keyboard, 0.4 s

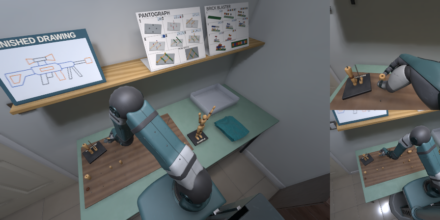R -371 740 420, -62 77 -14, -21 0 98, 5, tips 15 34 124, 15 64 125, 7 44 63. Base. Head -28 47. Camera 947, 0 73 68, 100 0 0

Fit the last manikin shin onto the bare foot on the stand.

> a85 r33 w8 q4 x5
